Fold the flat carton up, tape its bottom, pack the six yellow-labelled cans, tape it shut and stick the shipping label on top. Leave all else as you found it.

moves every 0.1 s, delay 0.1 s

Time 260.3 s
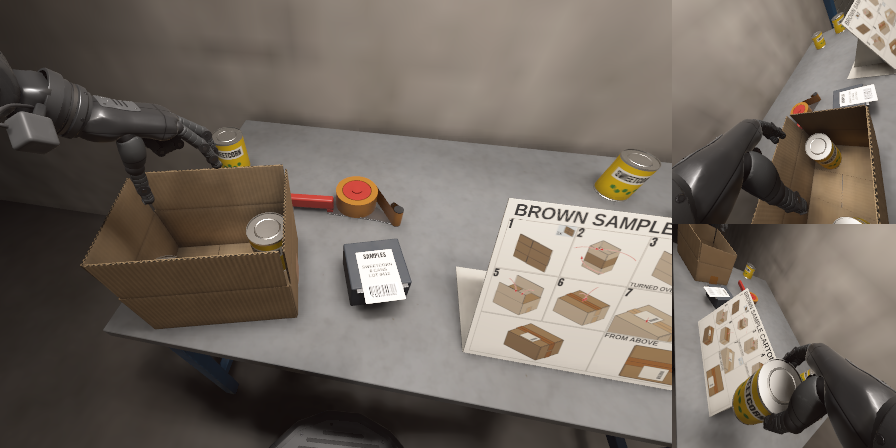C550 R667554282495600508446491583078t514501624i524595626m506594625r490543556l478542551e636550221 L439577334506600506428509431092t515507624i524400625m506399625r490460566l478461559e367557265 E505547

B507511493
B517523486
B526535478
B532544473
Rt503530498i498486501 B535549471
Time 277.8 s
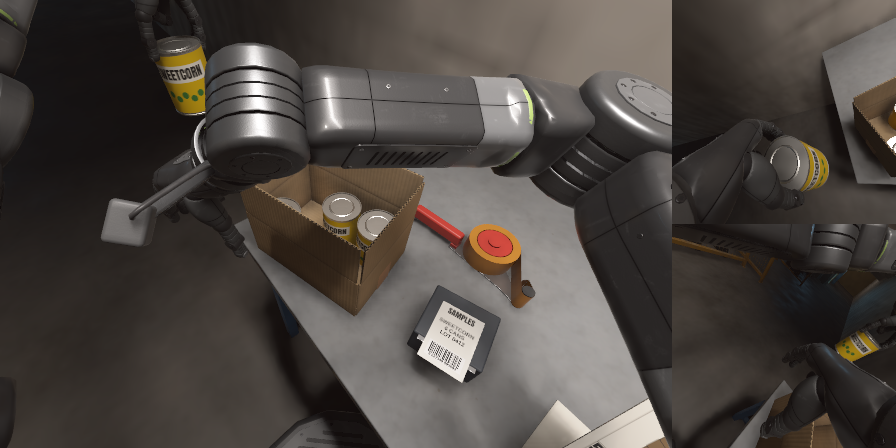C550 R456577308493600504415492551093t515493624i524600626m506601625r490540566l479539559e558543306 L426554392494599488455486412079t514498624i524405625m507403626r490457556l478458551e413535307 E505547

hold
hold
hold
R528494500496507500500
R556489500491514500500
R575488499488519500500
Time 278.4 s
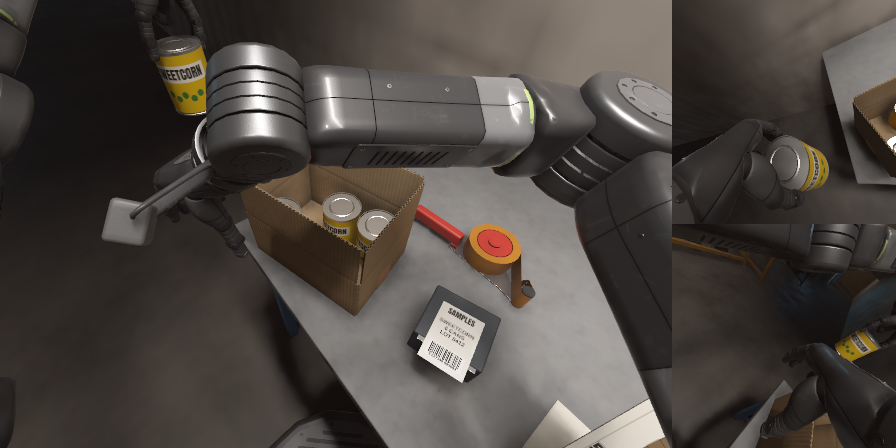C550 R462576308493600502418494556093t515493624i524600626m506601625r490540566l479539559e567543305 L427555392494599488455486412079t515498624i524405625m507403626r490457556l478458551e414535307 E505547

R575491493487519500500e562499484
R574494489487520500500
R573495486487520500500
R572496483487519501500
R573498482488519501500
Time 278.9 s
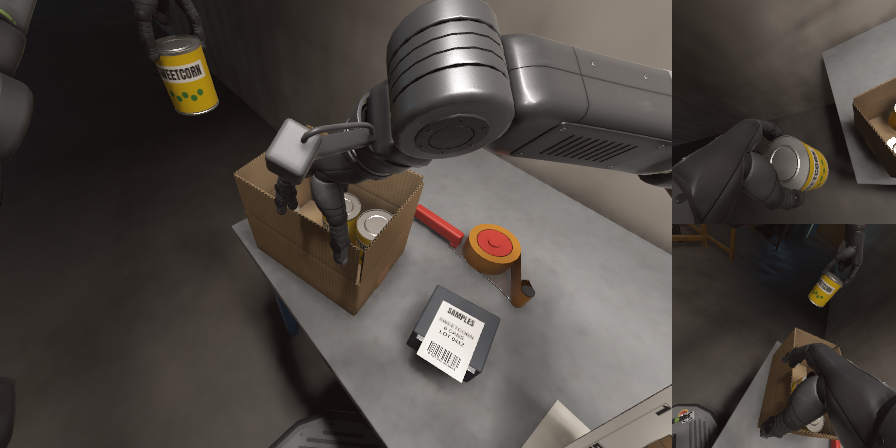C550 R497572304489598484440507580093t515493624i524600626m506601625r490540566l479539559e597544294 L426554392494599488455486412079t515498624i524404625m507403626r490457556l478458551e413534307 E505547

R573499480488519501500
R573500479488520500500e558505444
R572500477488520501500e554505435
R571500476489520501500e551506426
R571502475489520501500 Lt503472499i498517501
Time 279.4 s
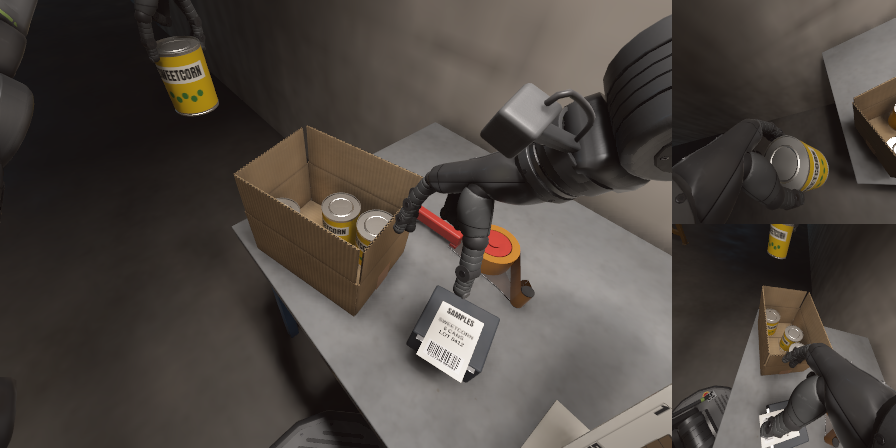C550 R531573295479593470469522592093t515493624i524600626m506601625r490540566l479539559e625548265 L426555392494599488455486412079t515498624i524405625m507403626r490457556l478458551e413535307 E505547

R572502475490520501500
R571502474490520501500
R570503472491520501500 Lt501471498
R570503471491520501500 Lt501470498i498518501m500515499
R570504470492520500500 Lt501469498
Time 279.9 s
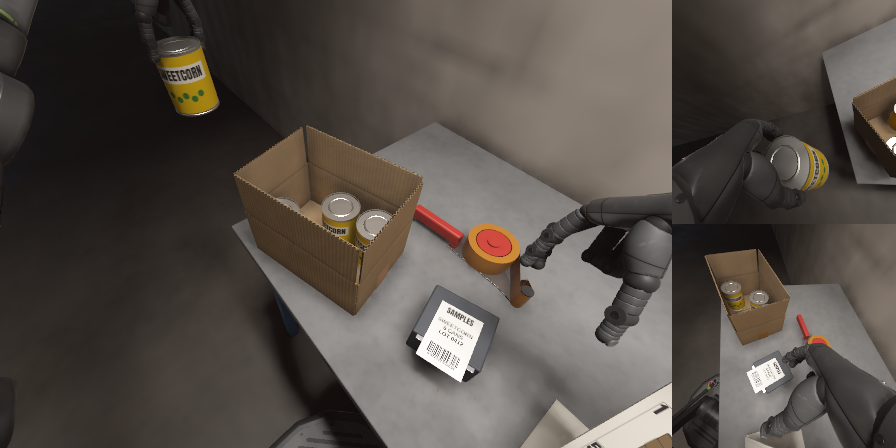C550 R565574283465587466500537593093t515493624i524600626m506601625r490540566l479539559e636551221 L426554392494599488455486412079t516498625i524404625m506404626r490457556l478458551e413535308 E505547

R569503470493520500500e487503422
R568504469493520500500
R567505469494520499500 Li498519501
R566506468494520498500
R566506467494520498500e478498458
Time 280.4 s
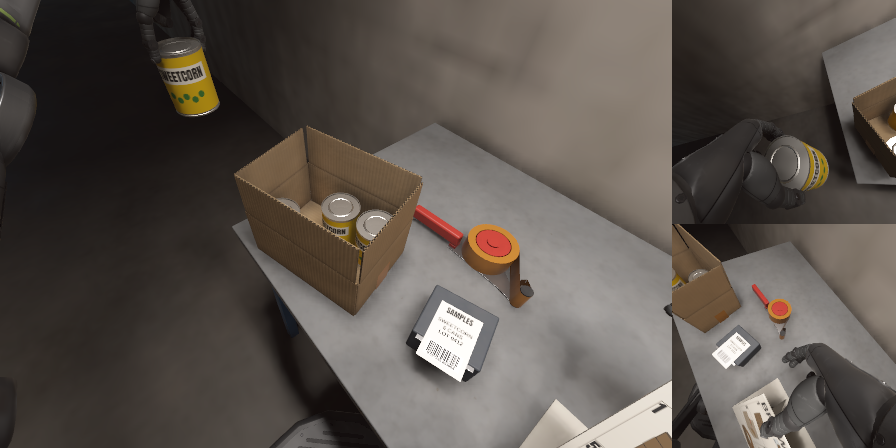C550 R594576271454583469527546584093t515493624i524600626m506601625r490540566l479539559e629551193 L426555392494599488455486412079t516498625i523404625m506404626r490457556l478458551e413535308 E505547

R565505467495520498500e480500466
R565506466495520497500e482500472
R564506466496520496500e485499479 Lt500469498
R564507465496520495500e487497483
R564507465496519494500e489496486
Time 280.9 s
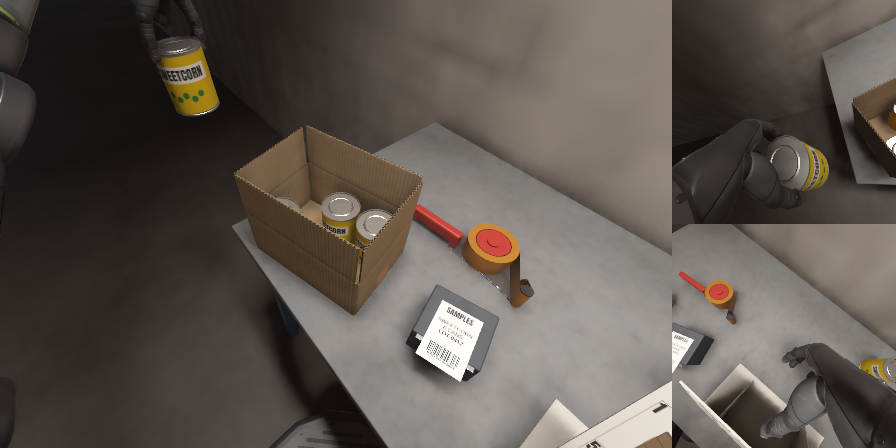C550 R629579254447583481557551564093t515493624i524600626m506601625r490540566l479539559e618551175 L426554392494599488455486412079t516498625i523404625m506404626r490457556l478458551e413535308 E505547

R563508463496519494500e492495491
R562508464496519493500e494496493
R562508463497519493500e497497497
R562508463497518492500e500497500
R560510462497518491500
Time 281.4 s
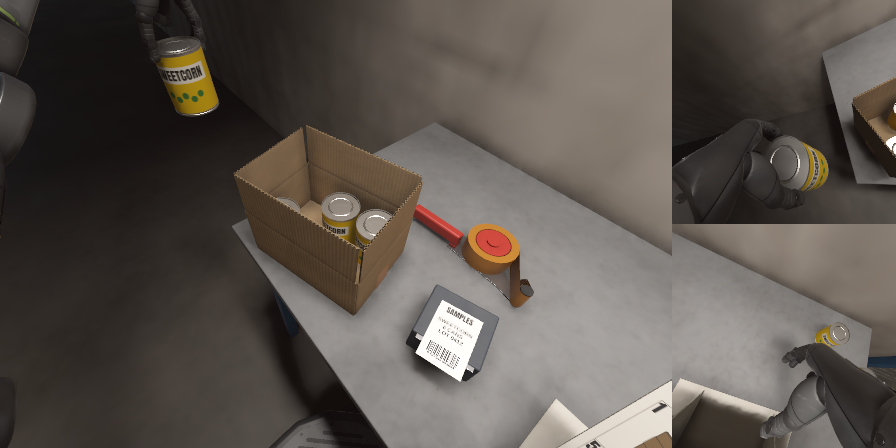C550 R657583238450586492577549541093t515493624i524600626m506601625r490540566l479539559e616549172 L426554392494599488455486412079t515498625i523405625m506404626r490457556l478458551e413535308 E505547

R559510461497518490500
R558511460497517490500
R557512459497517489500
R556513458496516489500
R554513457496515488500
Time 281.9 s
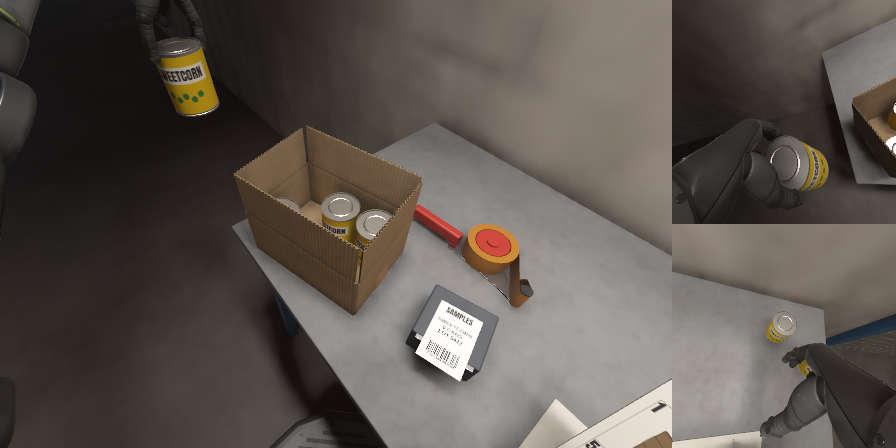C550 R687589219461592501591538514093t515493624i524600626m506601625r490540566l479539559e617548173 L426554392494599488455486412079t515498625i523405625m506404626r490457556l478458551e413535308 E505547

R554513457496515488500
R553514457497515488500
R550513459497514489500
R547512462497513489500
R535509473497510491500
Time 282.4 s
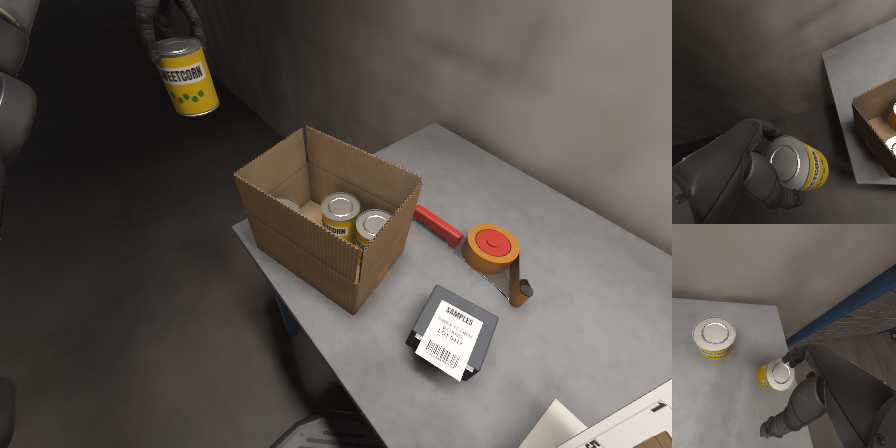C550 R715597195480598504597521486093t515493624i524600626m506601625r490540566l479539559e625550185 L426554392494599488455486412079t515498625i523405625m506404626r490457556l478458551e413535308 E505547

R518504488
hold
hold
hold
R500499500
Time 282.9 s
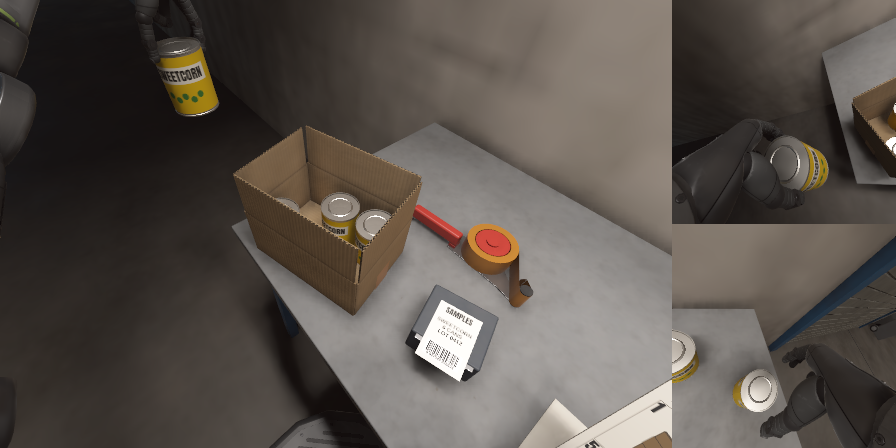C550 R722599190486599503597514479093t515493624i524600626m506601625r490540566l479539559e627551189 L426554392494599488455486412079t515498625i523405625m506404626r490457556l478458551e413535308 E505547

hold
R500512500t500494499i500505499m500505500
R501531500
R501544500i500504499
R501545500
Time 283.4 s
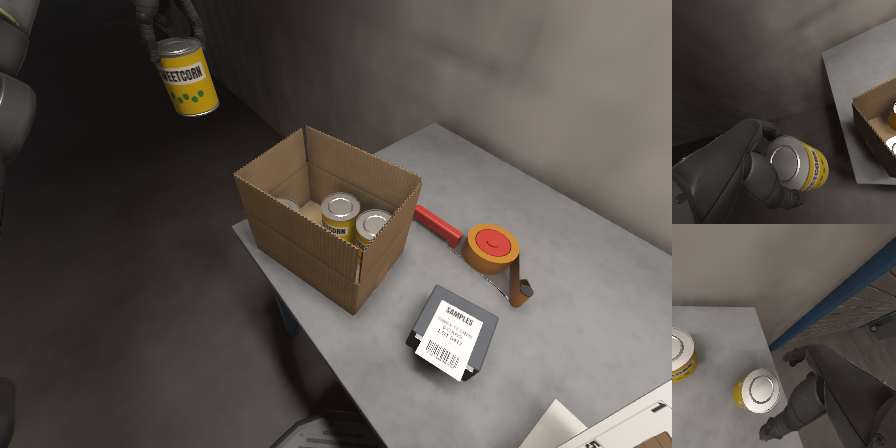C550 R723607190486599503597514479096t515488623i524605624m506605625r490540566l479539559e628556190 L426555392494599488455486412079t515498625i523405625m506404626r490457556l478458551e413535308 E505547

R500536499m500501500
R499526499
R499518500
R499514500
R499510500
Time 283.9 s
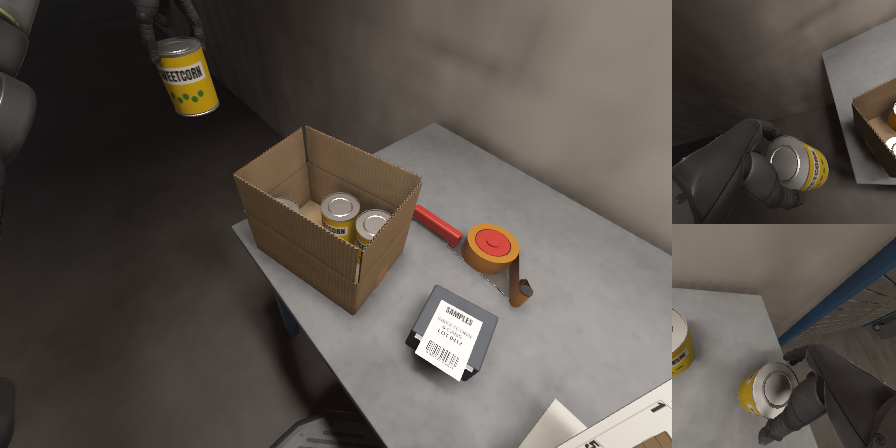C550 R723623190486599503597514479096t515487623i524606624m506606625r490540566l479539559e628563193 L426554392494599488455486412079t515498625i523405625m506404626r490457556l478458551e412535308 E505547

hold
Lt500468498m501515499
hold
hold
hold
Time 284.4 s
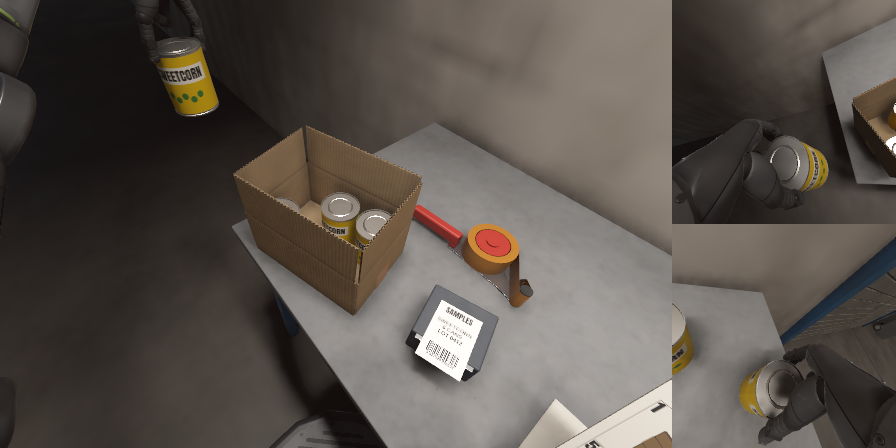C550 R723625190486599503597514479096t515487623i524606624m506606625r490540566l479539559e628564193 L426554392494599488455486412079t514498625i523405626m507404626r490457556l478458551e412535308 E505547

hold
R498499500
R496499500 Lt502468498
hold
hold
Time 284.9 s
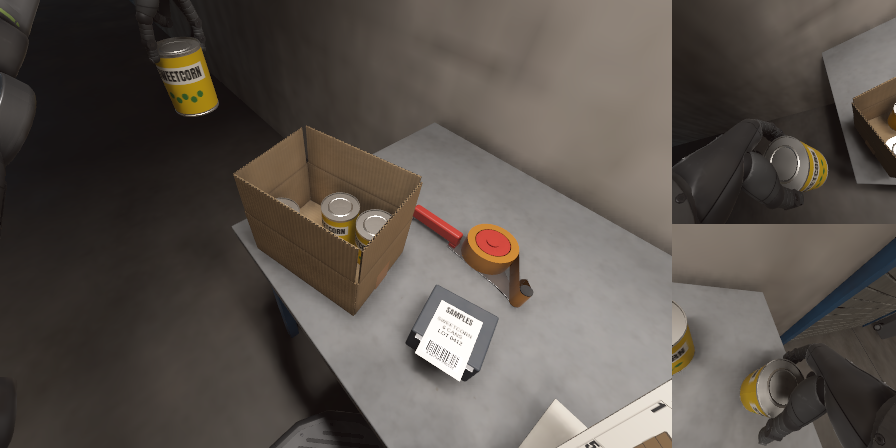C550 R723625190486599503597514479096t515487623i524606624m506606625r490540566l479539559e628564192 L426554392494599488455486412079t514498625i524405626m507404626r490457556l478458551e412535308 E505547

hold
Rt500503501i500499500m500499500 Lt503468498
Rt500511502i500494501m500494500
Rt500516502i500489501m500488500
Ri500486501m500488500
Rt500503500i500490500m500489500
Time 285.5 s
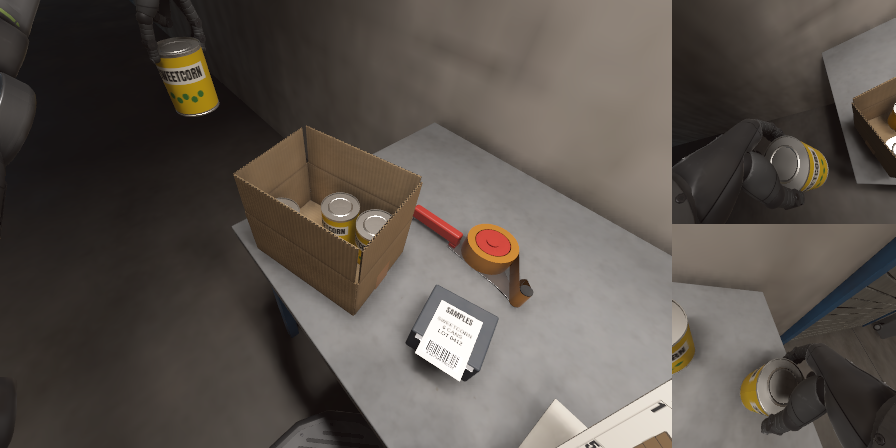C550 R723625190486599503597514479083t515499625i524597625m506597625r490540566l479539559e628564191 L426554392494599488455486412079t515498625i524405626m507404626r490457556l478458551e412535308 E505547

Rt500505501i500498501m500499500r500500499
Rt500519502i499494502m500495500r500500497l500500498
Rt501533500i499489502m500491500l501500497
Rt501532500i499486502m500488500r500500497
R499499500t502530498i499483501m500485499r500500497l501501497
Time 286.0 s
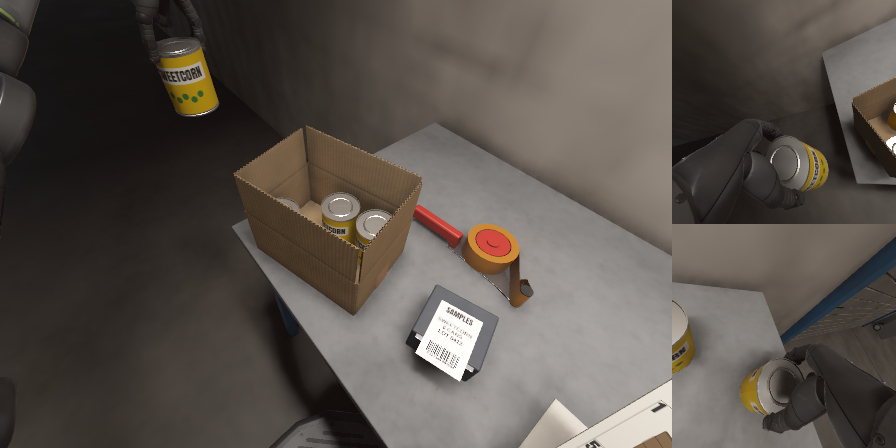C550 R723625190486599503597514479080t515502625i524597626m506597626r490540563l479539557e628564191 L426555392494599488455486412079t515498625i524405626m507404626r490457556l478458551e413535308 E505547

Rr500500497
R499492500r500500497l500500498
R499480500r500500497l500500498
R499463500
R498447501t501528499r500501497l500501498
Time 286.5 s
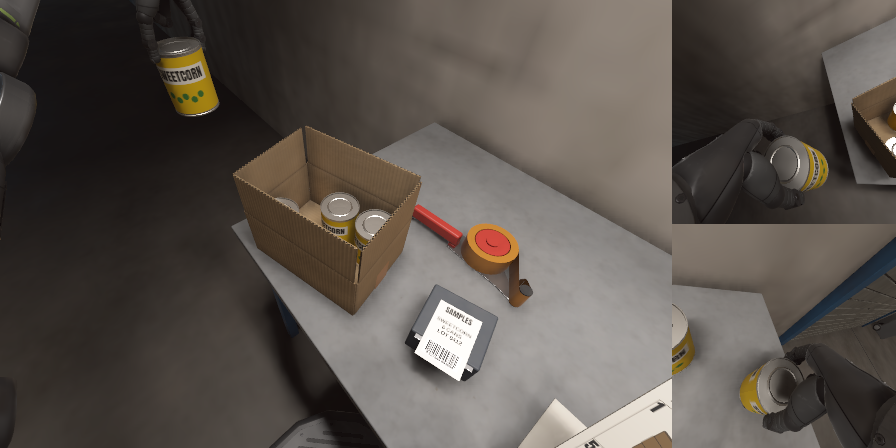C550 R722621190486599503597514479080t516502625i524597626m506596625r491540559l479540554e627562190 L426554392494599488455486412079t515498625i524405626m507404626r490457556l478458551e412535308 E505547

R496437506500499500500
R493435515501497500500
R486447532502494501500r499501499l500501499
R479463549503491502500
R473476561503488503500
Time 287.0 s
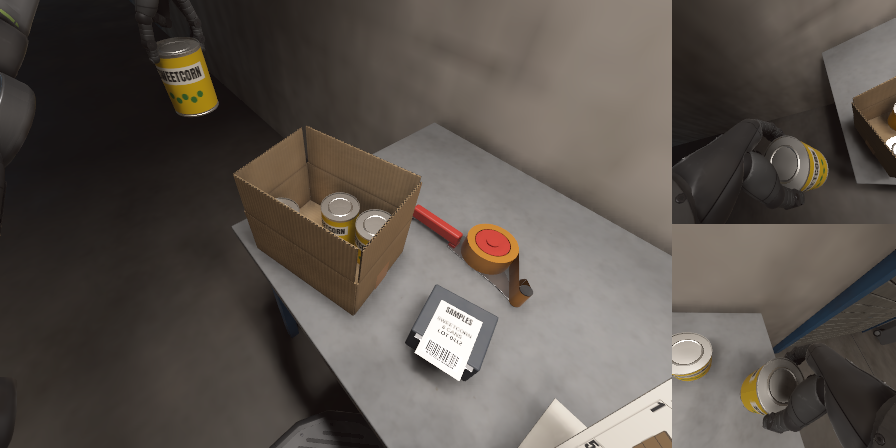C550 R718594201485599504598515486080t516502625i524597626m506596625r490541557l478541552e625550185 L426554392494599488455486412079t515498625i524405626m507404626r490457556l478458551e412535308 E505547

R470481564503487503500r500501499l500501499
R466483565503487504500
R464484564503487504500
R462484563503487503500 Lt503469498m500515499
R462485561503488503500
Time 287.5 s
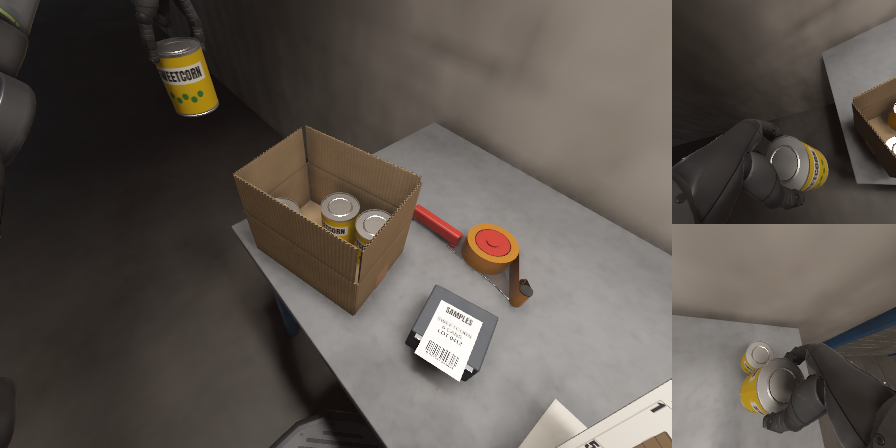C550 R703587229480598503598520506080t516502625i524597626m506596625r490542556l478542551e624548183 L426554392494599488455486412079t515498625i524405626m507404626r490457556l478458551e412535308 E505547

R459485560503488503500
R458485559503488503500
R455484558502487503500
R454485557502487503500
R453485555502488502500
